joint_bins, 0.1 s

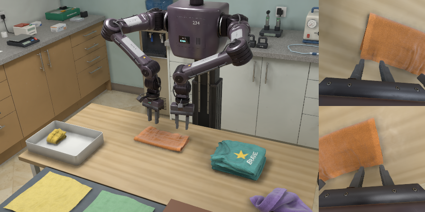R joints 95 24 -127 109 -55 -12 5, 400 -99 66, 9 -1 -100, -23 -97 -1, 38. L joints 86 22 -116 105 -64 -16 5, 401 66 67, 10 1 -100, 24 -97 2, 38. Torso joints 820. Base. Camera 1732 708 985, -76 -44 -47, -47 88 -5

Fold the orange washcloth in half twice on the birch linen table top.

123 129 130 125 127 126 119 89 127 127 126 125 130 128 120 87 130 128 128 128
